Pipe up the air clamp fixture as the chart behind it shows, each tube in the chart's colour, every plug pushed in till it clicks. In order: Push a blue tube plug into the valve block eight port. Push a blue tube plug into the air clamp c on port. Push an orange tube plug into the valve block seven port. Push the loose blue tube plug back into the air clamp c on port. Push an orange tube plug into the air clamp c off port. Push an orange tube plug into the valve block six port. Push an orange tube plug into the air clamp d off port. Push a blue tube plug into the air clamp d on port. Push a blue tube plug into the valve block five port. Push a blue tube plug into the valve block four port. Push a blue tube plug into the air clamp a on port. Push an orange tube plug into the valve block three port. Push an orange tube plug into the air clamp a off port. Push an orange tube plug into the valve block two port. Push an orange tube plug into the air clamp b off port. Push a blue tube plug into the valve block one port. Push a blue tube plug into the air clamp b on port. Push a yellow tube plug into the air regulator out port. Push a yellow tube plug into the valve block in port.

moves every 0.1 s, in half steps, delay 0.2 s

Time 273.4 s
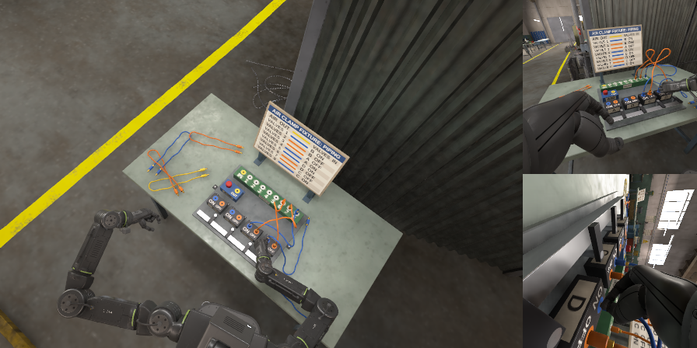C564 R545897349554566552433495574000t509541600i518527595m505538552r491537546l482535542e600855269 L425841349548582469446500416014t512479604i513442605m505464562r491466555l482467550e375817273

Rt505506498i498506505r500499502l501499502
Rt505502500i498509505m500499503r500499502l501499502
Rt504497502i497514507m500500503r500499502l501499502
R502502504t505498502m500500503r500499503l500499502
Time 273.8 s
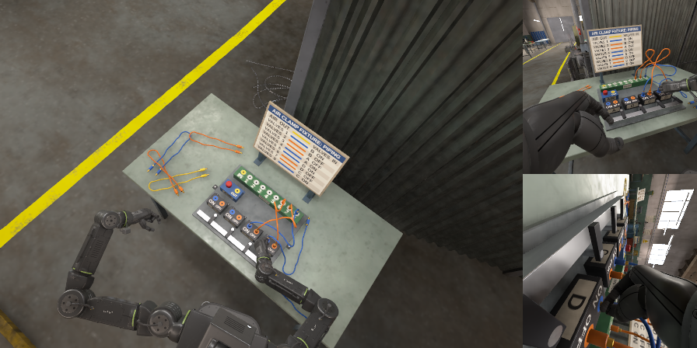C564 R545896349554566552433495574000t508540600i517529597m505537554r491536548l482535543e600855269 L425841349548582469446500416014t512479604i513442605m505464562r491466555l482467550e375817273

Rm500500503l500500502
Rt505498501i498512505l500500502
Rt505498501i499511505r500500501
hold
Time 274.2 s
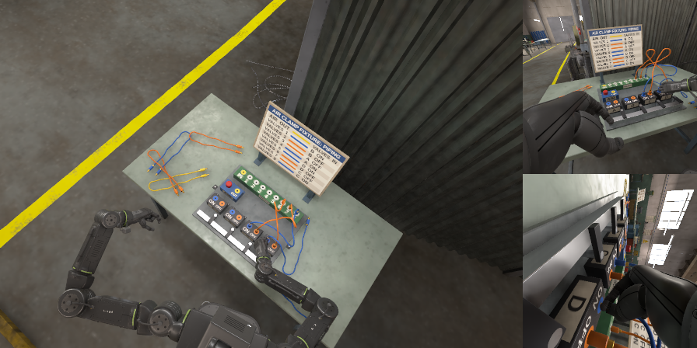C564 R545897349553566552433495574000t507539601i516531599m505537558r492534551l482534546e600855269 L425841350548582469446500416014t512479604i513442605m505464562r491466555l482467550e375817273

Rt504497501i499511505m500500501r500500501
R504498503t504492502i500515505m500500502r500500501l501500501
R503496501t503485503i498521506m500500503r500500502l500500501
R502496499t503481503i499524506m500500503l500500501
R501494497498500501500r500500502l500500501
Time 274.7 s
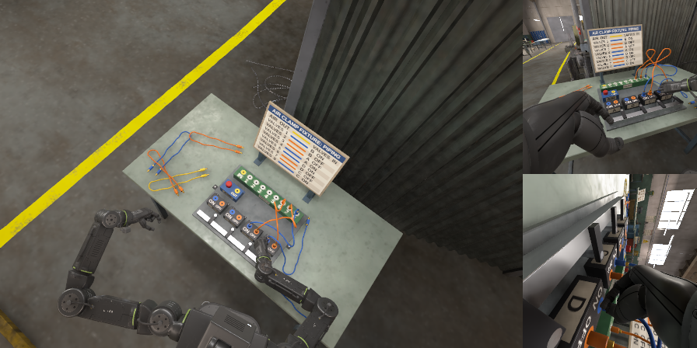C564 R545897349553566552433496574000t508538601i516537600m505537560r492534553l482533548e600855269 L425841350548582469446500416014t512479604i513442605m505464562r491466555l482467550e375817273

R503488501493500504500t501493501i499507501l500500501
R505480506487500506500
R509478513484500508500r500499501
R510478515484500508500t501500500i499500500
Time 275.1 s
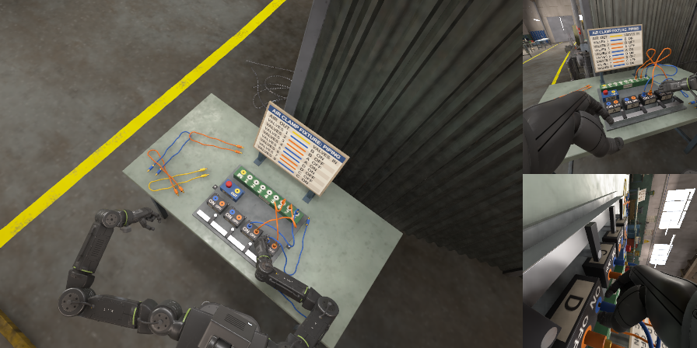C564 R545896350553568551433497574014t511521604i515558605m505537562r492534555l482533549e600855269 L425841350548582469446500416014t512479604i513442605m505464562r491466555l482467550e375817273

R507484510
Rt502500500i499500500
Rt501500500
hold
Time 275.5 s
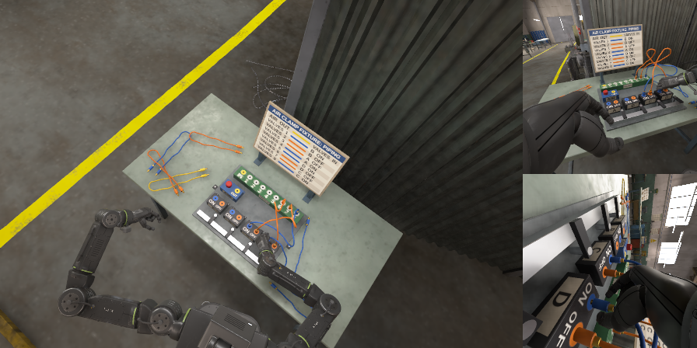C564 R546893352550574545433500574014t512520604i514558605m505537562r492534556l482533549e601851272 L425841350548582469446500416014t512479604i513442605m505464562r491466555l482467550e375817273

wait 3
R504502500t500501500i499498500l501499501
R508504503t500506499i500493499m500500499r500500499l501499500
R510504502t500502500i500498500m500499500l500500501
R507502501t500504500i500495500m500500501
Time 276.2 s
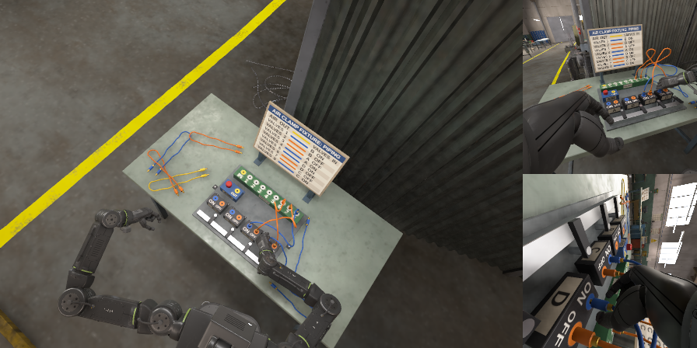C564 R546893352550574545433500574014t513521604i513558606m505537562r492533556l482533550e601850272 L425841350548582469446500416014t512479604i513442605m505464562r491466555l482467550e375817273

Ri500496500m500500501
Rt500503500i500495500r500500501
Rt500503500i500495500
Rt500504500i500495500
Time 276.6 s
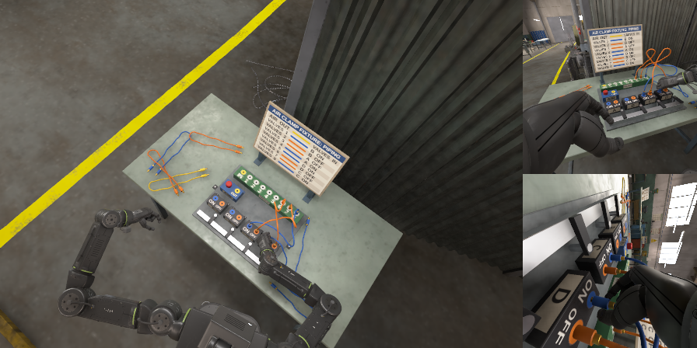C564 R547893353550574545433500574007t513525604i513552605m505536563r492534555l482533550e601850272 L425841350548582469446500416014t512479604i513442605m505464562r491466555l482467550e375817273

Rt500504499i501495498
Rt501515496i503484494m500500498r500501498l501500498
Rt503524491i505476489m500500497r500500497
Rt503526489i505473487
